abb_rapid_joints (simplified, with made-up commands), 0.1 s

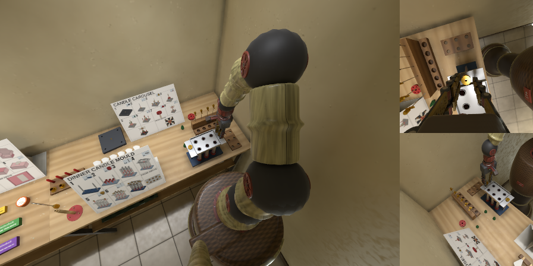R joints 22 1 44 109 0 25 81, 417 -152 1020, 1 0 -100, -98 22 -1, 34. Torso joints 371. Base. Camera 37 161 1846, 45 -21 -87, -43 -90 0
MoveAbsJ [21.6,1.3,44.0,109.1,0.1,25.0,80.8], v10, fine, tool0;
g_MoveTo 33.6;
Set_torso [371.1];
Set_base [0.0,0.0,0.0];

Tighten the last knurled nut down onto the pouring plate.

MoveAbsJ [21.5,1.2,43.9,109.3,-0.5,24.9,51.0], v10, fine, tool0;
